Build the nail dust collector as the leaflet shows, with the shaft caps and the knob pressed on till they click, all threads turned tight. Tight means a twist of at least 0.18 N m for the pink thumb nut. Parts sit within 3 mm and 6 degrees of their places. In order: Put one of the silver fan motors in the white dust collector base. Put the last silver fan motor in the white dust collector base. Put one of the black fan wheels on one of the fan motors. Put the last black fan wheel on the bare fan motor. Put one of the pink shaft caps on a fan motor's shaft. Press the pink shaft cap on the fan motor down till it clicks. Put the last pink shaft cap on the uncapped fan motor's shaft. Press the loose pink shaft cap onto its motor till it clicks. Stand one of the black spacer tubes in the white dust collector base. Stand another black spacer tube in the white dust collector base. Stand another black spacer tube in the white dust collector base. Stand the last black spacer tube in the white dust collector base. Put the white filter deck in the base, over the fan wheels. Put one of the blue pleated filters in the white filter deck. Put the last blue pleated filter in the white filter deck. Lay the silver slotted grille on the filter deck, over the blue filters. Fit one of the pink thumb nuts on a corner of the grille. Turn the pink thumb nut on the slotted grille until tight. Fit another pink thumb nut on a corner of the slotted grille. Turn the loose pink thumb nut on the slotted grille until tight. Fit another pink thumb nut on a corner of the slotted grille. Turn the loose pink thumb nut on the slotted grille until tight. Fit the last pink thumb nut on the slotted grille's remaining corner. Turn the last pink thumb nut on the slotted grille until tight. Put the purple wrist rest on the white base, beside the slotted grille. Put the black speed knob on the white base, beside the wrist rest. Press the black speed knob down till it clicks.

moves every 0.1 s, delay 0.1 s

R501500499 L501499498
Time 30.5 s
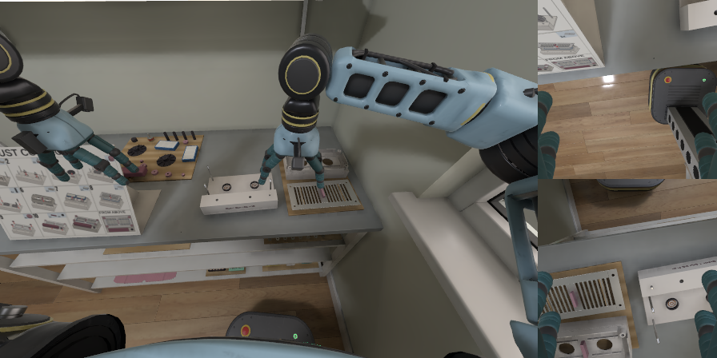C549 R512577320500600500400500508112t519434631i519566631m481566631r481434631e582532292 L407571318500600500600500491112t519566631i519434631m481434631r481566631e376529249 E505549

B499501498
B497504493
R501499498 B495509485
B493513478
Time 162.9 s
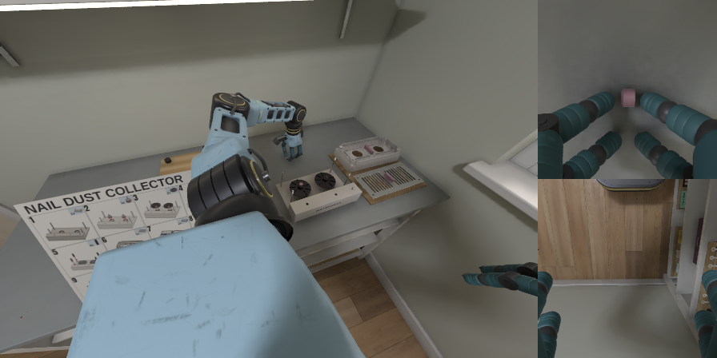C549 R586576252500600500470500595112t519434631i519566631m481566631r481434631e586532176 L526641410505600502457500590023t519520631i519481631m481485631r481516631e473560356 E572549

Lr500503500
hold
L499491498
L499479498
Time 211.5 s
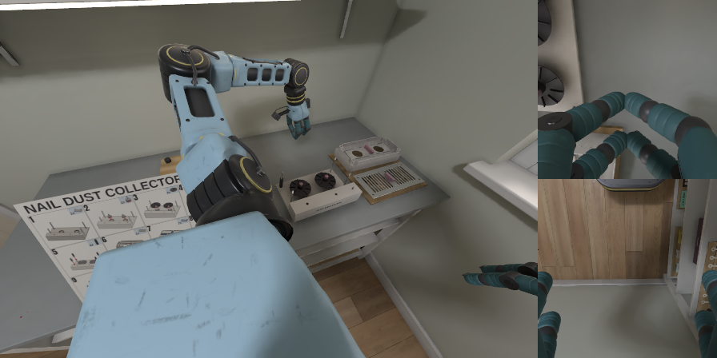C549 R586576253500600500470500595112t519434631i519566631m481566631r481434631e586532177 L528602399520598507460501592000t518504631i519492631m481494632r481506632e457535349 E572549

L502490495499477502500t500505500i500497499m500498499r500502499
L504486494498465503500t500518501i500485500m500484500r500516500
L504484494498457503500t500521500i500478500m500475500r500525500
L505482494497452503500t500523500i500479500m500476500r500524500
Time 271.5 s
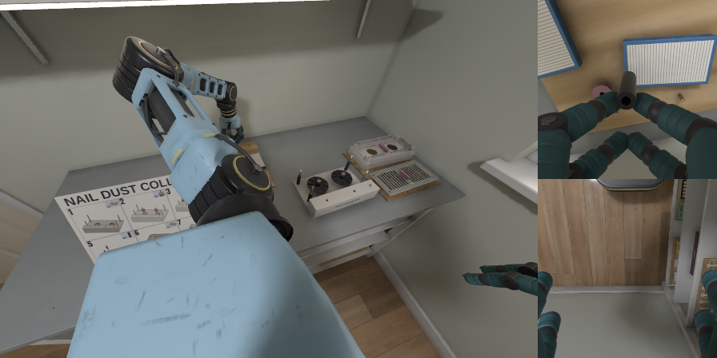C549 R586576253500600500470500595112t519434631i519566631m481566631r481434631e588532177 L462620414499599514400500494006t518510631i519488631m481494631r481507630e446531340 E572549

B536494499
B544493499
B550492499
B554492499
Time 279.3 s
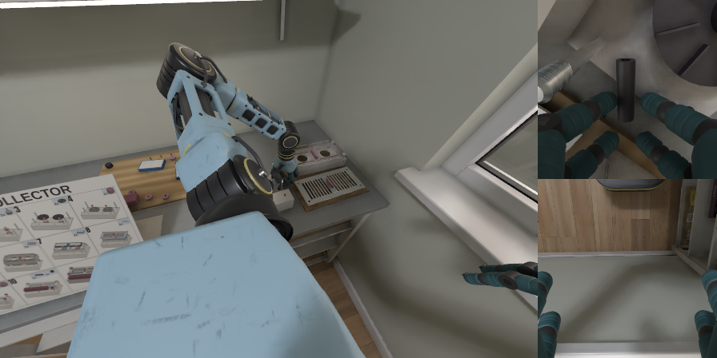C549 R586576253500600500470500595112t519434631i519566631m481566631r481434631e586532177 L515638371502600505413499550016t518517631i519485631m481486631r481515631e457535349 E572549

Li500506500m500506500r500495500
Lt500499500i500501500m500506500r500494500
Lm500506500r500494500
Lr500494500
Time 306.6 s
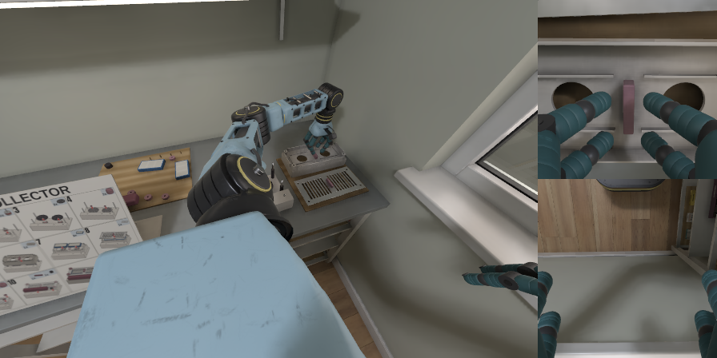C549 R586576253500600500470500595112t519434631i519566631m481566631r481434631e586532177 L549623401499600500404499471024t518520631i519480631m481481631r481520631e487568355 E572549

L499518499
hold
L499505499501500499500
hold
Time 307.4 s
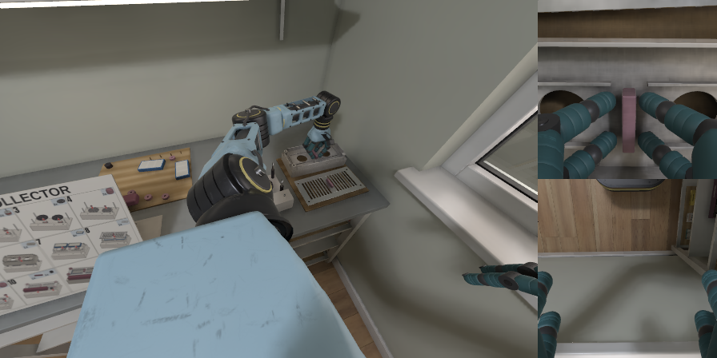C549 R586576253500600500470500595112t519434631i519566631m481566631r481434631e586532176 L549629401500600501404500471014t518515631i519485631m481485631r481515631e487569355 E572549

Lt500495500i500506500m500505500r500495500
Lt500495500i500506500m500505500r500495500
Lt500501500i500506500m500505500r500494500
Lt500495498i500508497m500507497r500493497
Lt500486493i500521488m500520489r500479489
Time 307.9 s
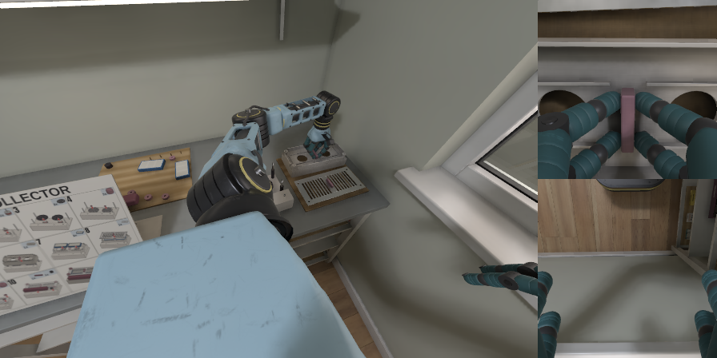C549 R586576253500600500470500595112t519434631i519566631m481566631r481434631e586532177 L549629401500600501404500471008t518513631i519489632m481489632r481512632e487569355 E572549

Lt500477488i500532479m500531480r500467479
Lt500476486i500535475m500534477r500464475
Lr500465476
Lt500477487m500533477
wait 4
L499498498
hold
hold
L499484497
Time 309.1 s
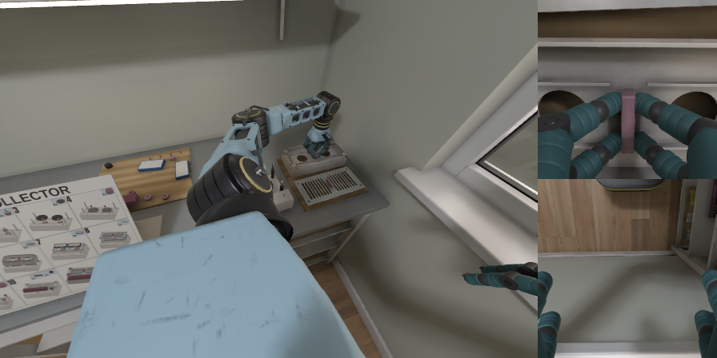C549 R586576252500600500470500595112t519434631i519566631m481566631r481434631e586532176 L549629401500600501404500471004t518510630i519491631m481491630r481511631e487569355 E572549

L498470493
L496456482
L493451469
L492451456
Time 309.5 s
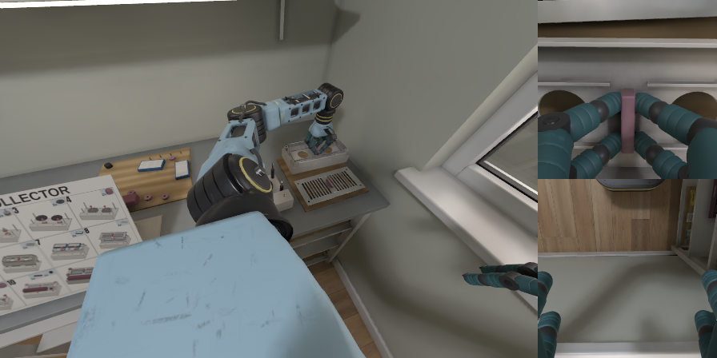C549 R586576252500600500470500595112t519434631i519566631m481566631r481434631e586532176 L548620398500600501404501471004t518510630i519491631m481491630r481510631e484567355 E572549

L491454447
L491459440
L490464438
L491470445
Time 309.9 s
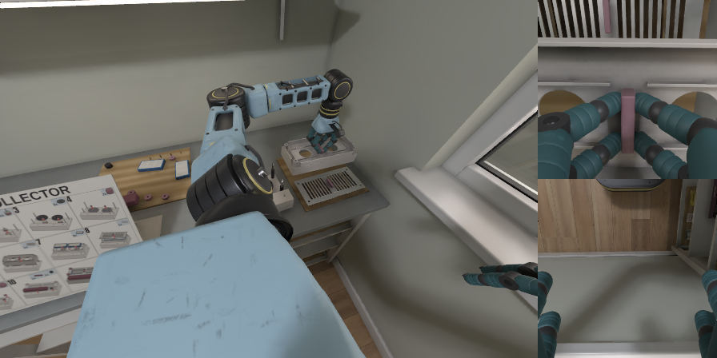C549 R586576252500600500470500595112t519434631i519566631m481566631r481434631e586532176 L546606381501600502404501471004t518510630i519491631m481491630r481510631e474556356 E572549

L491477455
L494485471
hold
L498496494
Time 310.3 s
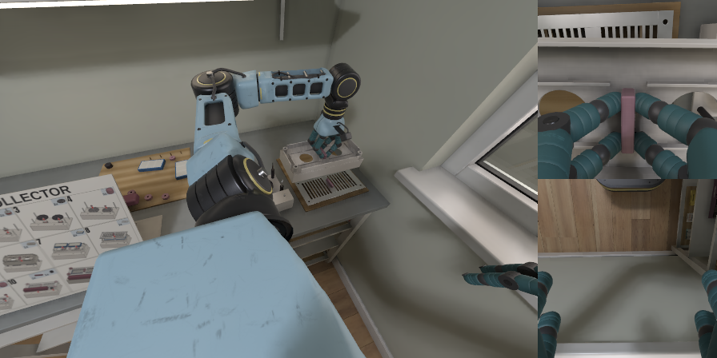C549 R586576253500600500470500595112t519434631i519566631m481566631r481434631e586532177 L544599368500600502404501471004t518510630i519491631m481491630r481510631e468547355 E572549

hold
hold
hold
B497501505
B486505518
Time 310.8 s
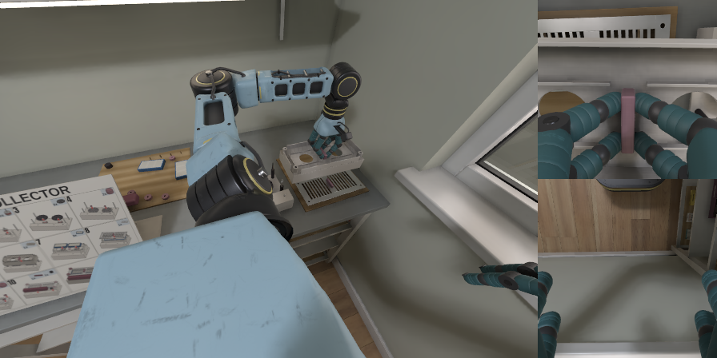C549 R586576253500600500470500595112t519434631i519566631m481566631r481434631e586532176 L544598367500600501404500471004t518510630i519491631m481491630r481510631e468547355 E572549

B473509536
Lt500478488 B462512551
B455514560
B454514560
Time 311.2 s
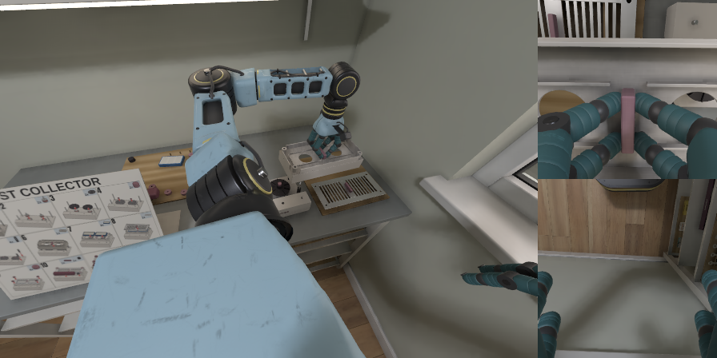C549 R584576252500600500470500595112t519434631i519566631m481566631r481434631e583531179 L543598367500600501404500471004t518510630i519491631m481491630r481510631e460546354 E572549

B460512553
B470509540
L506499496500500501500 B484505522
hold
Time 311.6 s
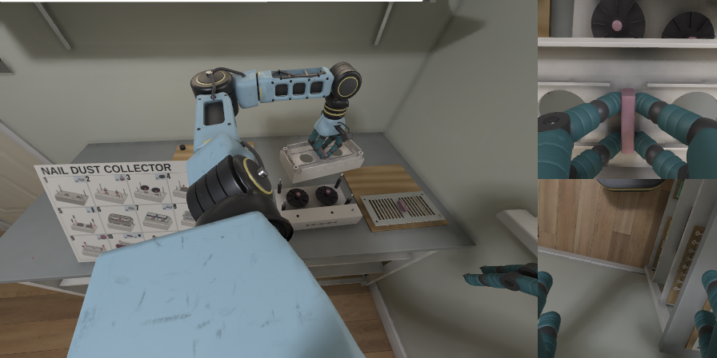C549 R587576252500600500470500595112t519434631i519566631m481566631r481434631e588532175 L545598367501600500404501471004t518510630i519491631m481491630r481510631e471547354 E572549

L504499499
hold
hold
hold
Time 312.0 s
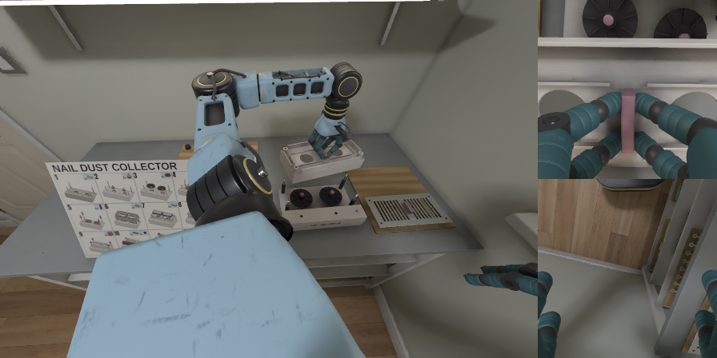C549 R586576253499600500470500595112t519434631i519566631m481566631r481434631e585532177 L544599367500600500404500471004t518510630i519491631m481491630r481510631e467548355 E572549

hold
hold
hold
hold
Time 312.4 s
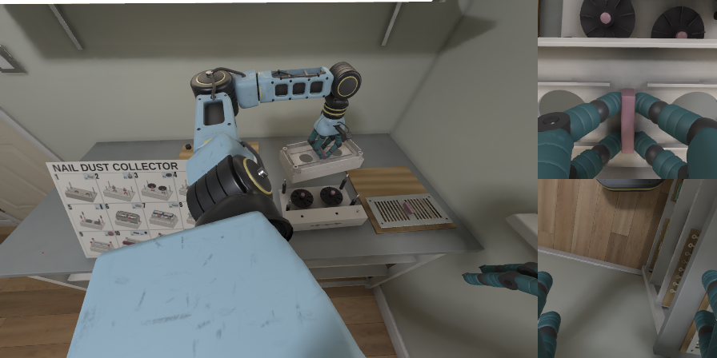C549 R586576253500600500470500595112t519434631i519566631m481566631r481434631e586532176 L544598367500600500404500471004t518510630i519491631m481491630r481510631e469547355 E572549

hold
hold
L500497485
L502496470500501500500
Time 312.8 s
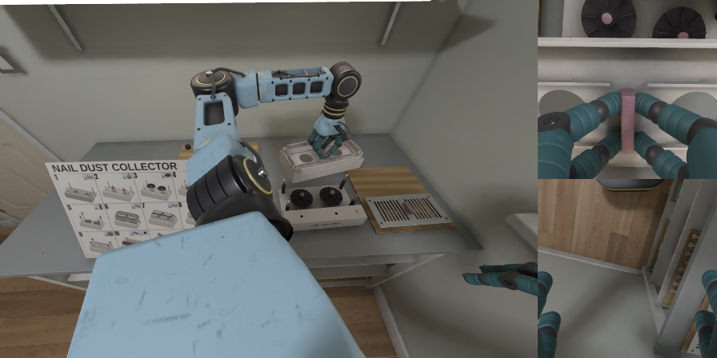C549 R586576253500600500470500595112t519434631i519566631m481566631r481434631e586532176 L544598367500600500404500471004t518510630i519491631m481491630r481510631e468547355 E572549

L503495453500504500500
L503495442500506500500
L503495436500508500500
L503497433500508499500
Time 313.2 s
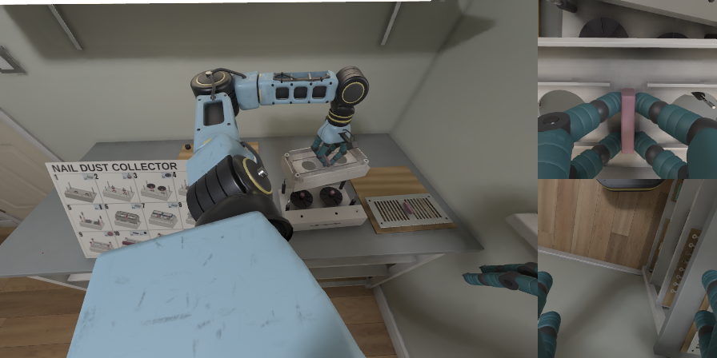C549 R586576253500600500470500595112t519434631i519566631m481566631r481434631e586532177 L545597352500600501403500475004t518510630i519491631m481491630r481510631e469548355 E572549

L503501433500509499500
L503506433500509499500
L501514434499509500500
L500519438499508500500
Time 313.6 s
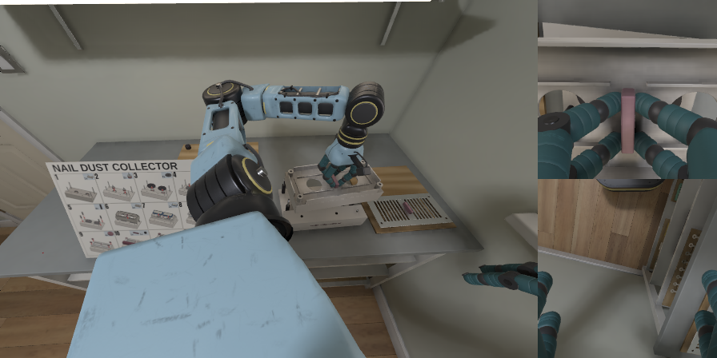C549 R586576253500600500470500595112t519434631i519566631m481566631r481434631e586532177 L546598334500600502401501483004t518510630i519491631m481491630r481510631e474555356 E572549

L499521448499506500500
L498519460
L498513476
hold
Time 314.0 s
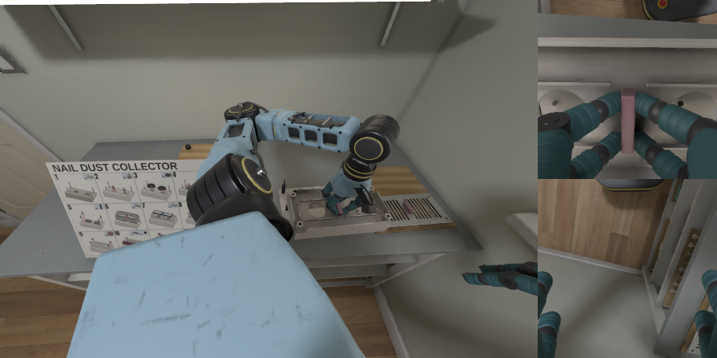C549 R586576253500600500470500595112t519434631i519566631m481566631r481434631e586532177 L546606315500600501400500491004t518510630i519491631m481491630r481510631e484568355 E572549

L499501495
Lt500479489r500465475
hold
hold
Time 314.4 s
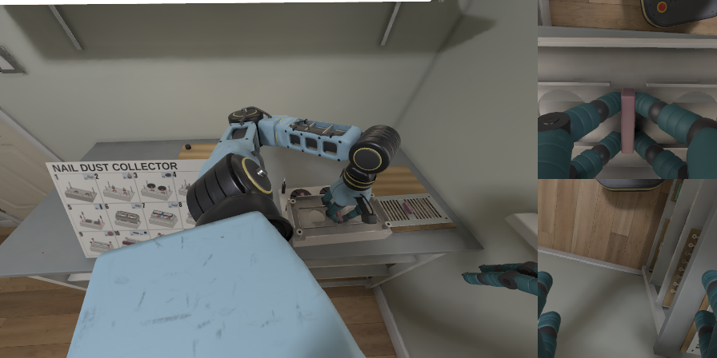C549 R586576253500600500470500595112t519434631i519566631m481566631r481434631e586532177 L546607313500600501400501491004t518510630i519491631m481491630r481510631e484569355 E572549

hold
L499499499
L499500499
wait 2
L500499499
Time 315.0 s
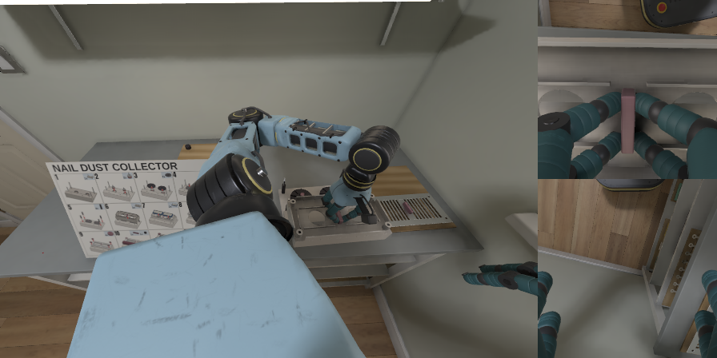C549 R586576253500600500470500595112t519434631i519566631m481566631r481434631e586532177 L546607313500600501400501491004t518510630i519491631m481491630r481510631e484569355 E572549

hold
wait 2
L499489510
L499480523
L498472540
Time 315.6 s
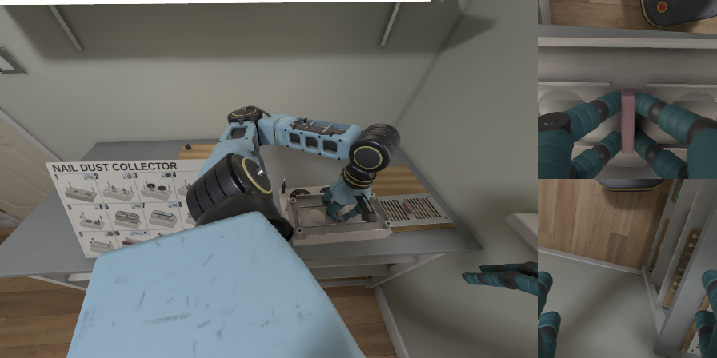C549 R586576253500600500470500595112t519434631i519566631m481566631r481434631e586532177 L546606315500600501400500491004t518510630i519491631m481490630r481510631e484569355 E572549

L495470552
L493475560
L491484562
L492499556
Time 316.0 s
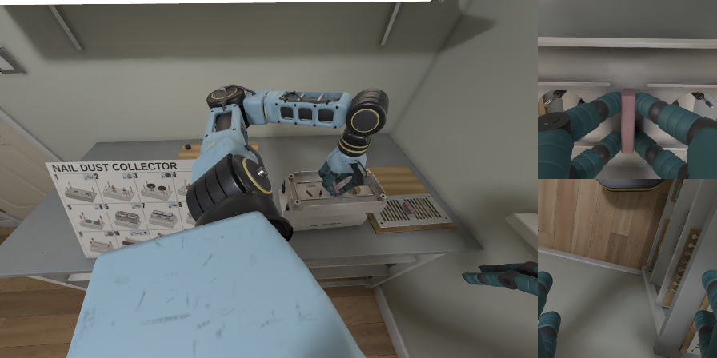C549 R586576253500600500470500595112t519434631i519566631m481566631r481434631e586532177 L545598332500600500400500491004t518510630i519491631m481490631r481510631e475556356 E572549

L493513547
L495525532
L497531517
L498531506
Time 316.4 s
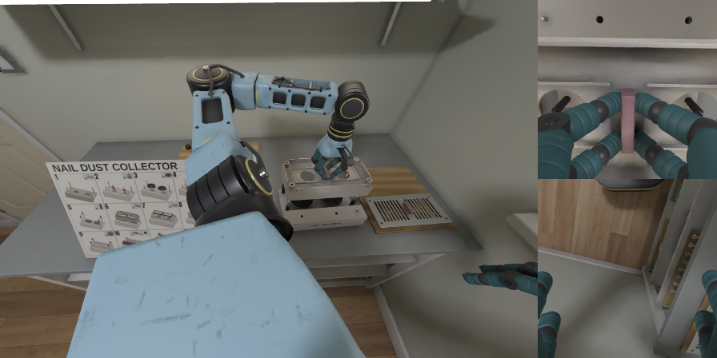C549 R586576253500600500470500595112t519434631i519566631m481566631r481434631e586532177 L543604348500600500400500491004t518510630i519491631m481490631r481510631e467544354 E572549

L499528500501500499500
L499519499
hold
hold
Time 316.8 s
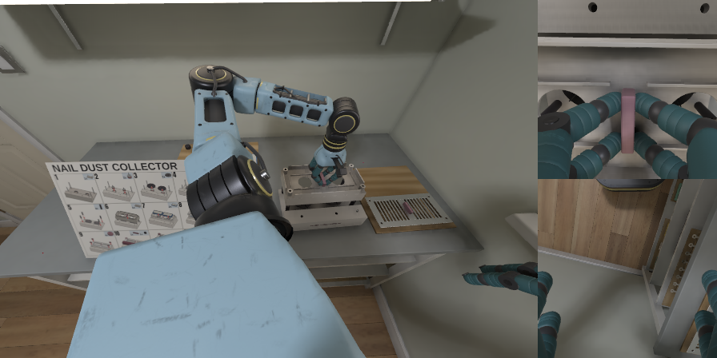C549 R586576253500600500470500595112t519434631i519566631m481566631r481434631e586532177 L543611348501600501400501491004t518510630i519491631m481490631r481510631e467545354 E572549

hold
hold
L499502497
L499506497
L499508497
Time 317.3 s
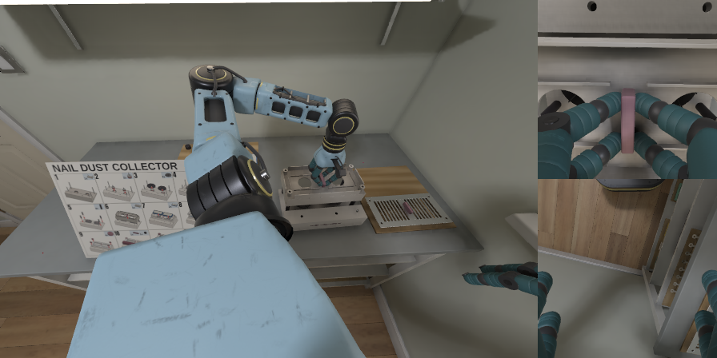C549 R586576253500600500470500595112t519434631i519566631m481566631r481434631e586532177 L543612348501600501400501491004t518510630i519491631m481490631r481510631e467545354 E572549

L499508498
L499507498
L499507498
L499506499
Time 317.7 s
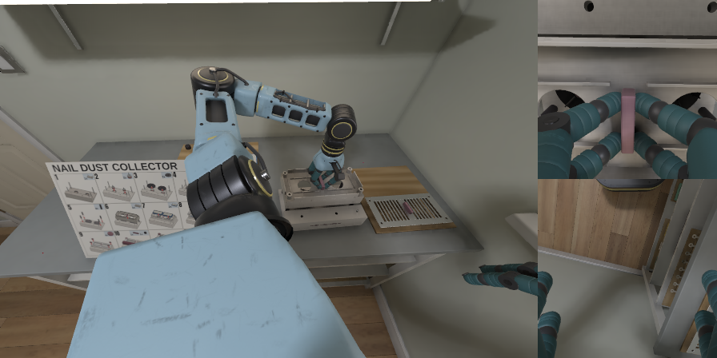C549 R586576253500600500470500595112t519434631i519566631m481566631r481434631e586532177 L543615348501600501400501491004t518510630i519491631m481490631r481510631e467546354 E572549

L499506499
hold
hold
hold
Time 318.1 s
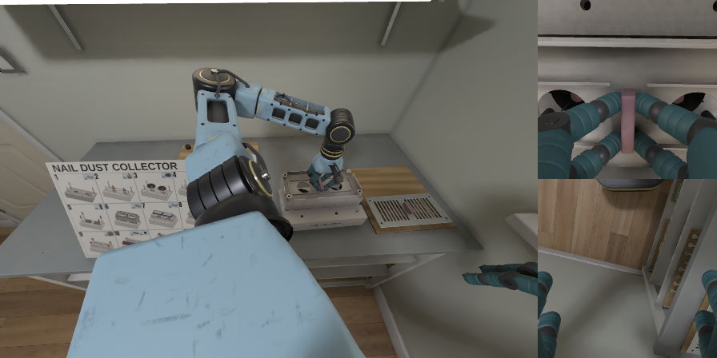C549 R586576253500600500470500595112t519434631i519566631m481566631r481434631e586532177 L543618348501600501400501491004t518510630i519491631m481490631r481510631e468546355 E572549

hold
L500504499
L500509499
L500514499t500480490i500535475
L499516499
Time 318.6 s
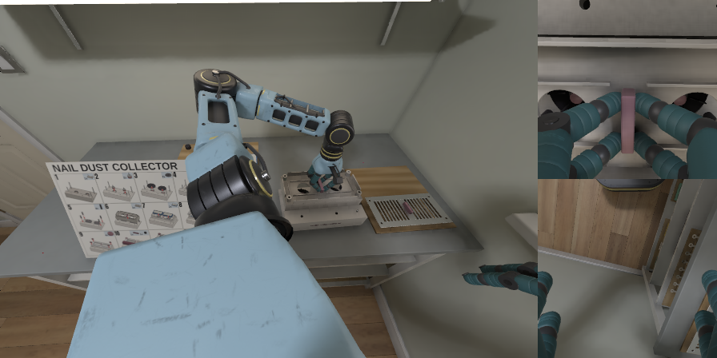C549 R586576253500600500470500595112t519434631i519566631m481566631r481434631e586532177 L543619348501600501400501491004t518510630i519491631m481490631r481510631e468547355 E572549

L499515499
L499512498
hold
hold
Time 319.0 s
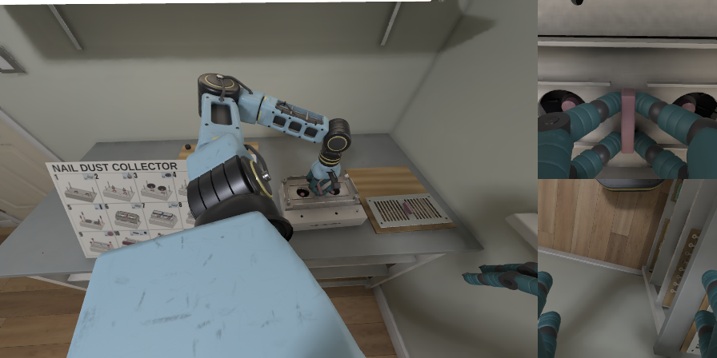C549 R586576253500600500470500595112t519434631i519566631m481566631r481434631e586532177 L543625348501600501400501491004t518511630i519491631m481491630r481510631e469549355 E572549

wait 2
L499499499t500489496i500520490m500519491r500480490
Lt500501500i500501500m500499500r500499500
Lt500502500i500498500m500498500r500502500
Lt500504500i500496500m500496500r500504500
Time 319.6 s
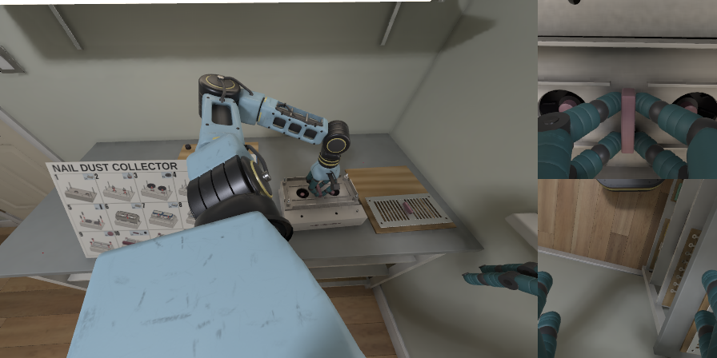C549 R586576253500600500470500595112t519434631i519566631m481566631r481434631e586532177 L543625348501600501400501491005t518511631i519490631m481490631r481511631e469550355 E572549

Lt500507499i500491499m500492499r500508499
Lt500508500i500490499m500491499r500508499
Lt500505501i500493500m500494500r500505500
Li500497500
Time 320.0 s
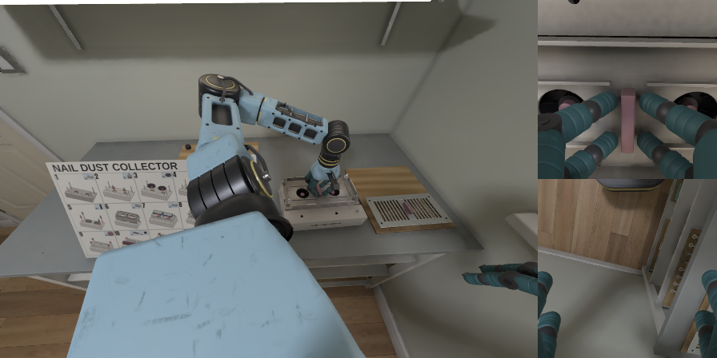C549 R586576253500600500470500595112t519434631i519566631m481566631r481434631e586532177 L543626348501600501400501491019t518518630i519483631m481483630r481518631e469549355 E572549

L499493499t500511500i500488500m500488500r500512500
L498481500t500523499i500480500m500480500r500520500
L491472506t500520499m500481500
L480469516t500511500e481464490
